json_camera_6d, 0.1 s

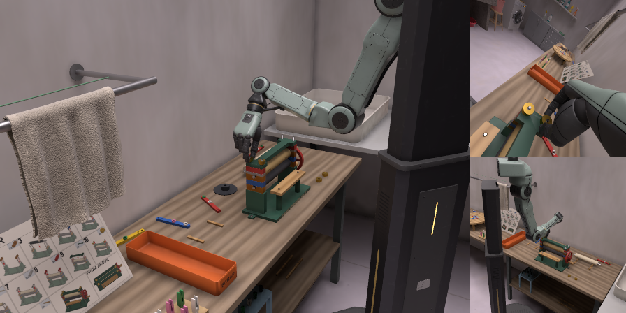R 57 0 1622, 3 92 39, -55 34 -76, 7, tips 19 40 148, 21 77 150, 8 54 76, -14 52 67. Base. Camera 866, -3 -92 -39
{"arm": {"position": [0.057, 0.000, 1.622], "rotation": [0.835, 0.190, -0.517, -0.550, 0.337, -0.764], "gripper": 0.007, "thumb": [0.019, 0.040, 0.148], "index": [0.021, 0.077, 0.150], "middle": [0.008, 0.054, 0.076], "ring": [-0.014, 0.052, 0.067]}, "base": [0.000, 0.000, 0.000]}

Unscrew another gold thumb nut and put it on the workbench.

{"arm": {"position": [0.056, 0.000, 1.620], "rotation": [0.835, 0.188, -0.517, -0.549, 0.338, -0.764], "gripper": 0.000, "thumb": [0.022, 0.063, 0.139], "index": [0.026, 0.051, 0.140], "middle": [0.008, 0.054, 0.076], "ring": [-0.014, 0.052, 0.067]}, "base": [0.000, 0.000, 0.000]}
